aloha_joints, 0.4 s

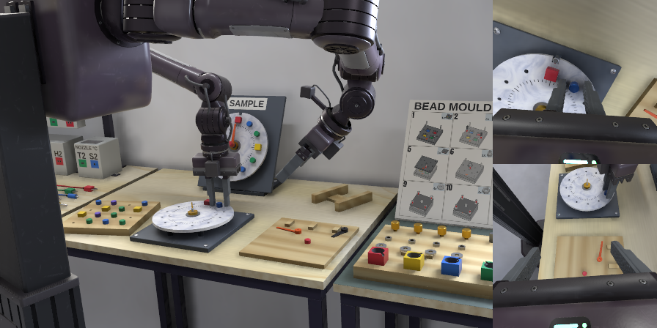R joints 80 61 -102 95 -61 37 13, 411 -189 189, -28 64 -72, 92 40 0, 110. L joints 71 24 -105 89 -67 -17 7, 423 80 54, 0 0 -100, 55 -84 0, 26. Torso joints 886. Base. Camera -530 -1083 571, 65 71 -27, 73 -68 -7
[1.239, 0.422, -1.832, 1.556, -1.166, -0.301, 0.122, 0.24, 1.395, 1.058, -1.777, 1.659, -1.061, 0.638, 0.226, 1.00, 0.886, 0.000, 0.000, 0.000]

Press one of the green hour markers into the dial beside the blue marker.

[1.239, 0.427, -1.832, 1.563, -1.167, -0.303, 0.124, 0.24, 1.395, 1.057, -1.777, 1.658, -1.060, 0.638, 0.226, 1.00, 0.886, 0.000, 0.000, 0.000]
